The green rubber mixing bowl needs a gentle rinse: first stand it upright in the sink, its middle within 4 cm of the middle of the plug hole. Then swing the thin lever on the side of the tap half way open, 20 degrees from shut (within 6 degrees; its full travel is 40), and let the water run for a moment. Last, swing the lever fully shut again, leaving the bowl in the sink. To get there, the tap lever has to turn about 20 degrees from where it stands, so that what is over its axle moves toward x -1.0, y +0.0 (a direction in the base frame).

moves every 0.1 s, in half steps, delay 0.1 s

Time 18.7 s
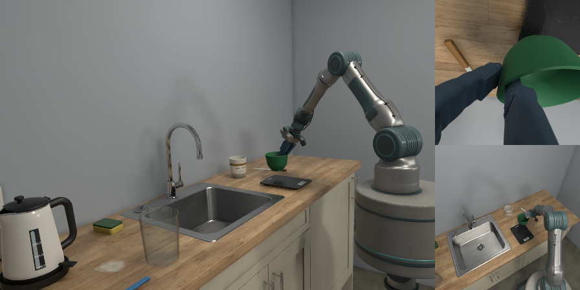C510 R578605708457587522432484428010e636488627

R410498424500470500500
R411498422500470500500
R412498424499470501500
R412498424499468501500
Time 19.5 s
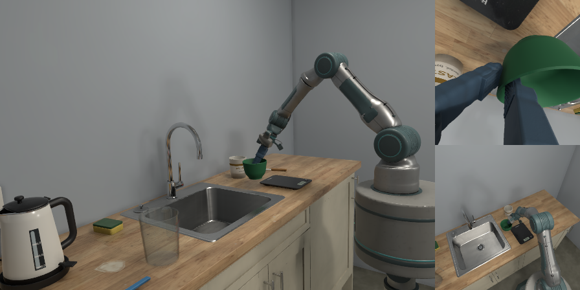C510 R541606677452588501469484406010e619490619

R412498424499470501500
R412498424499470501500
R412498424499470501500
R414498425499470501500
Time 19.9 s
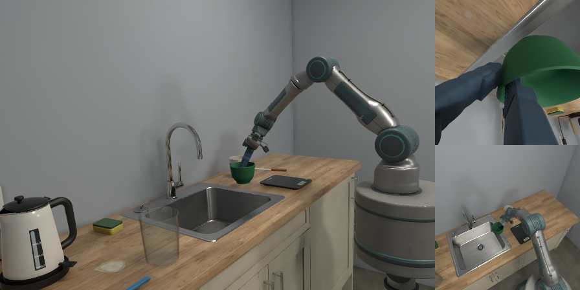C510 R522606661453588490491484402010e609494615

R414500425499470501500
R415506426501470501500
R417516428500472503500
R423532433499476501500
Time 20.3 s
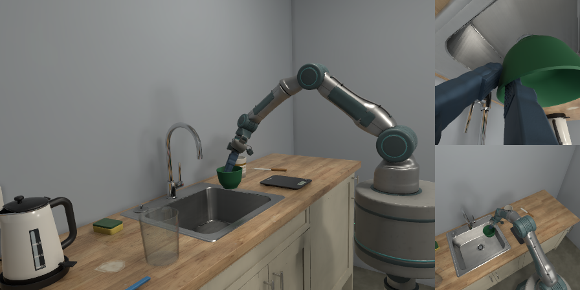C510 R504607646456588480512484402010e598501611

R428548439499482501500
R438564449499488501500
R447576457500492503500
R457588467500496503500
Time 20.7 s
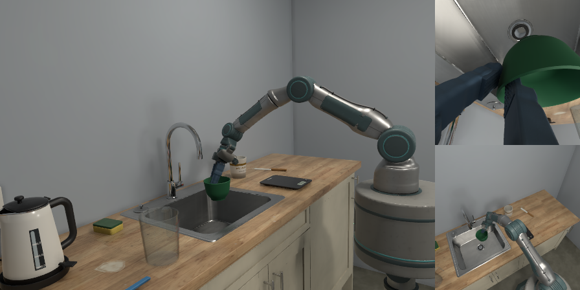C510 R488617633460588474526483405010e586514609

R464592474
R469594478499500501500
R470594479
R473592482
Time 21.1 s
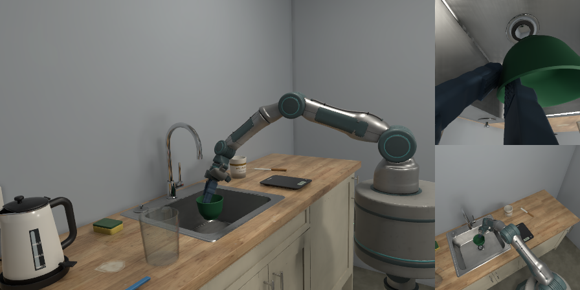C510 R479636626460588472529483406010e577530608

R479586485
R487570490
R497556497
R503540500
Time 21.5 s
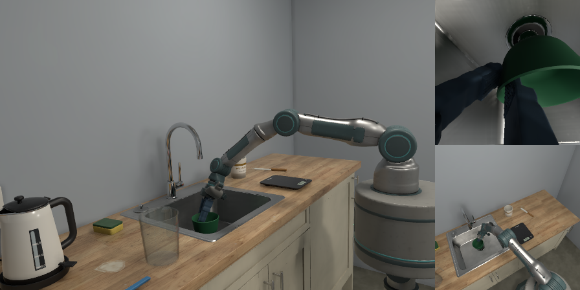C510 R474655623460587472529483406010e572546607

R504530501
R503514500
hold
hold
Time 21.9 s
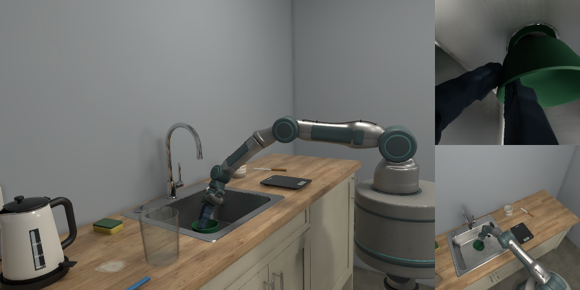C510 R473661623460587472529483406010e571552608

R503502500501500499520
hold
hold
hold
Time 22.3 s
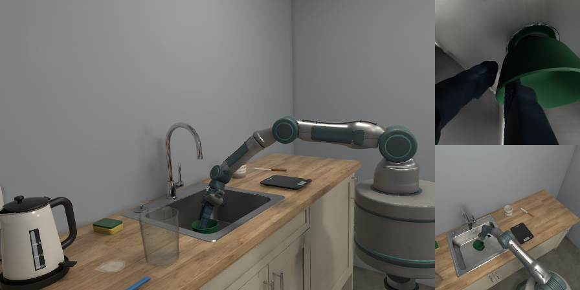C510 R473662623460587472529483406026e571552608

R510484501
R520466503
R528438511500500503500
R534418522500500503500
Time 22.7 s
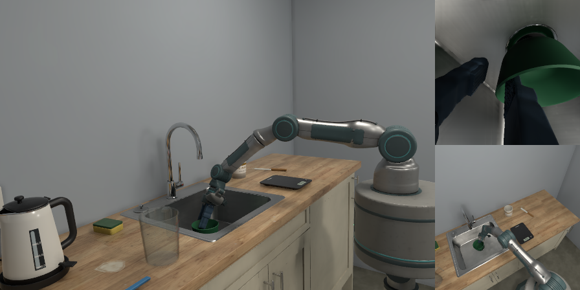C510 R475659623460588473528483406030e572548608

R527402532500504508500
R512396539500506517500
R497394547500508525500
R490394551500510528500
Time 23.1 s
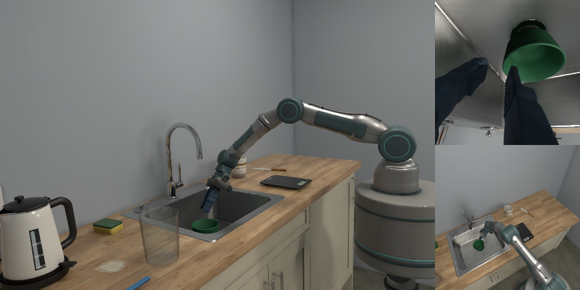C510 R479641629453584474527486405030e578530610

R484396551502510530500
R477398553502510530500
R468400553503510531500
R460404556502512532500
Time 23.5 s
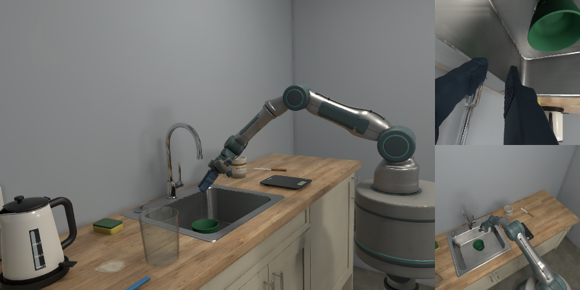C510 R475620639435573479523492403030e585519613

R451408553502512532500
R447414555501512531500
R448424548502510530500
R458442537502508524500
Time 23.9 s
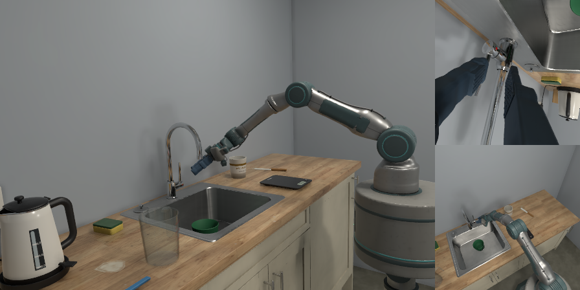C510 R465601651419557486516497401030e587518615

R472462523502506516500
hold
R499494501
hold
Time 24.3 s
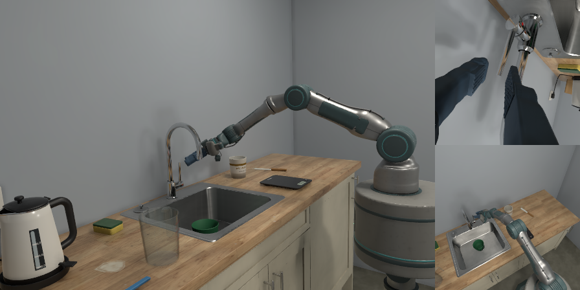C510 R459593657413547489512500401030e587520616

hold
R489508495500500500496
R476518493
R465526494
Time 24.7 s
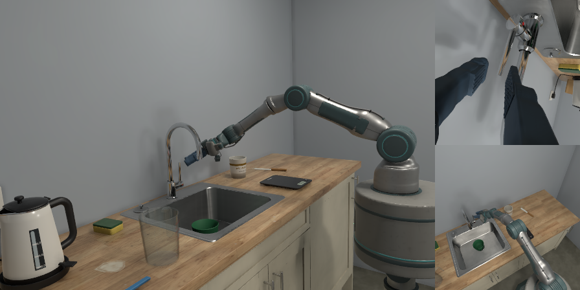C510 R458593657412547490512500401030e586521616

R465522496
R470516499500500503500
R480510500
R492504500
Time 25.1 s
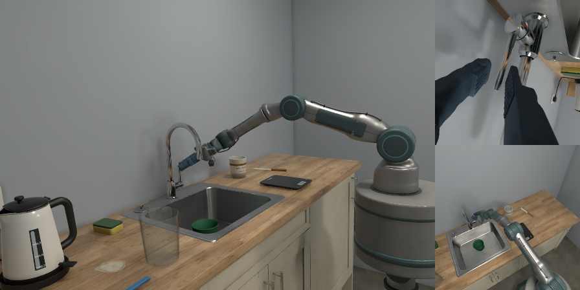C510 R450599656413547489512500401026e581531616

hold
R503494500
R503496500500500500474
hold
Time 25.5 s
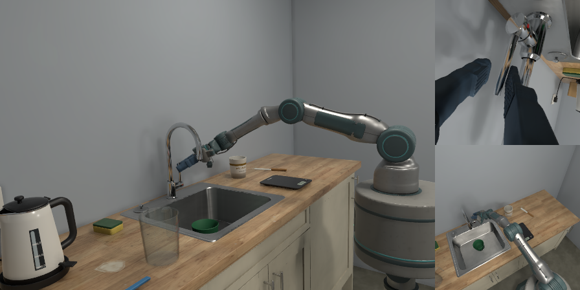C510 R448600656412547489512500401026e581534617

hold
hold
hold
hold
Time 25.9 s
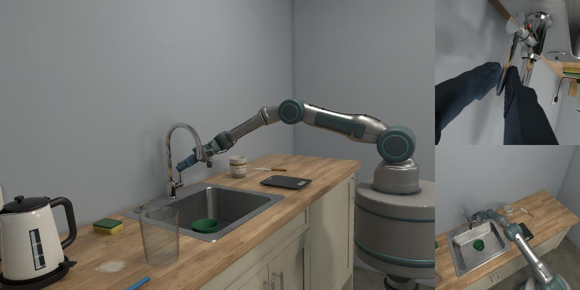C510 R448600656412547489512499401012e580534617

R501496499504500501500
R503496497509500506500
R507496496511500508500
R510494493514500514500
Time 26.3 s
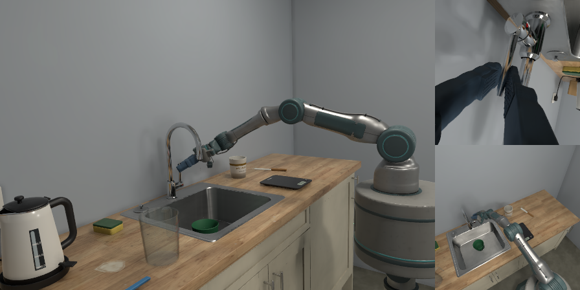C510 R449600656412546489512499401011e581534617

R511494491517500517500
R513496490519500518500
R514496488520500517500
R514496488520500517500
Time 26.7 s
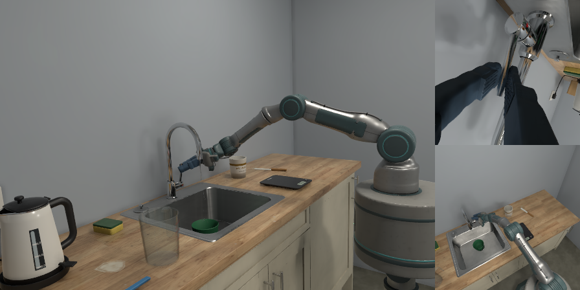C510 R451600654407536492511509401011e582530616

R513496490519500515500
R511494491516500512500
R510494493513500510500
R507492496511500505500
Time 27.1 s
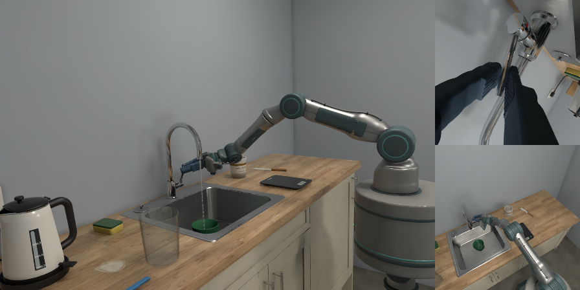C510 R453600653403525496509520402011e582528615

hold
hold
hold
hold
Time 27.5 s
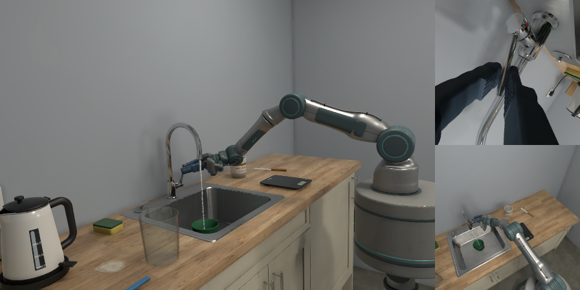C510 R453600652403522496509522403011e582528615

hold
hold
hold
hold
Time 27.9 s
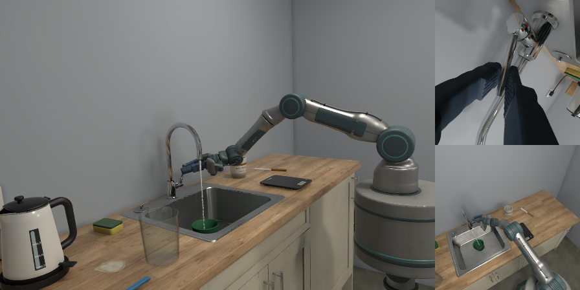C510 R453600652403522496509522403011e582528615

hold
hold
hold
hold
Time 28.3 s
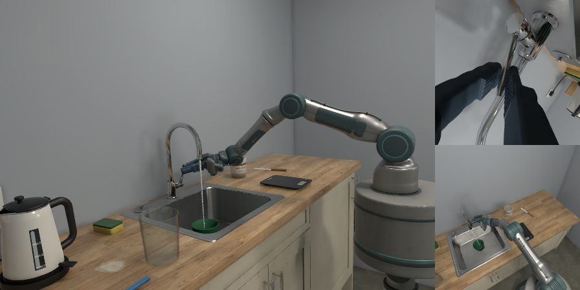C510 R453600652403523496509522403011e582528615

hold
hold
hold
hold
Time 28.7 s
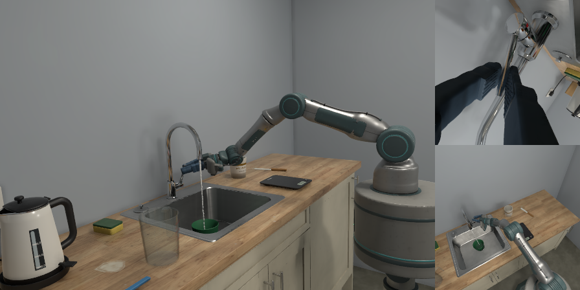C510 R453600652403523496509522403011e582528615

hold
hold
hold
hold
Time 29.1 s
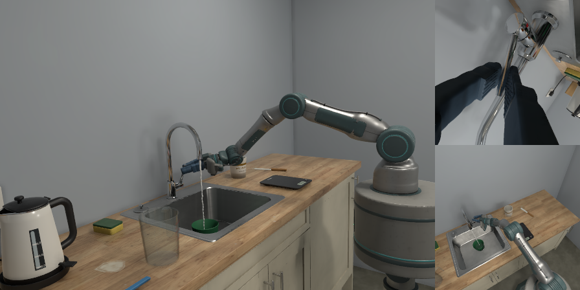C510 R453600652403523496509522403011e582528615

hold
hold
hold
hold
